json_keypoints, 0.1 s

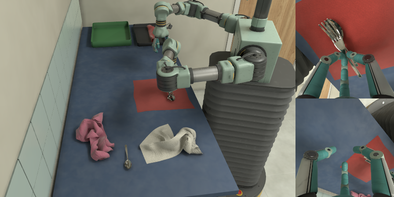R 514 -185 149, 0 0 -100, -50 87 0, 50, tips 0 -33 147, 29 16 146, -28 16 146. L 417 52 48, 0 -1 -100, 89 46 0, 2, tips 0 14 146, 5 -4 146, -6 -4 146. Base. Camera 275 1252 874, 17 -78 -61, -98 -22 0
{"right": {"points": [514.2, -185.3, 269.1, 531.8, -215.7, 149.1, 496.9, -155.0, 149.1], "thumb": [0.0, -33.4, 146.5], "index": [28.5, 16.3, 146.5], "middle": [-28.4, 16.3, 146.2]}, "left": {"points": [417.0, 52.9, 167.7, 427.1, 57.1, 47.7, 407.5, 46.9, 47.7], "thumb": [0.0, 13.8, 146.3], "index": [5.2, -3.5, 146.0], "middle": [-5.7, -4.0, 145.9]}, "base": [0.0, 0.0, 0.000]}

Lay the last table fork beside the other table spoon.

{"right": {"points": [514.1, -185.3, 269.1, 531.7, -215.7, 149.2, 496.9, -155.2, 149.1], "thumb": [0.0, -33.8, 146.6], "index": [28.6, 16.3, 146.9], "middle": [-28.6, 16.7, 146.3]}, "left": {"points": [416.5, 53.5, 165.5, 426.0, 57.4, 45.5, 408.2, 48.1, 45.4], "thumb": [0.0, 1.0, 139.5], "index": [-10.1, 5.6, 135.4], "middle": [8.6, 5.0, 135.6]}, "base": [0.0, -0.2, 0.000]}
